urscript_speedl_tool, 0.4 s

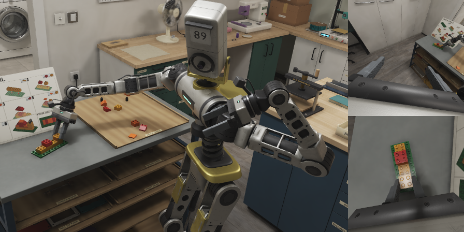R -468 939 1497, -25 88 -40, -84 0 54, 31. L 134 532 954, -86 52 0, 8 12 99, 110. Base. Camera 985, 3 47 88, 100 -7 0

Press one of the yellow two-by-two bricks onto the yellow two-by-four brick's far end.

speedl(in_tool([0.023, 0.003, -0.030, -0.02, 0.05, 0.00]), a=5) # right
rq_move(156) # right
speedl(in_tool([0.000, 0.000, 0.000, 0.00, 0.00, 0.00]), a=5) # left
rq_move(0) # left
set_base([0.000, 0.000, 0.000])
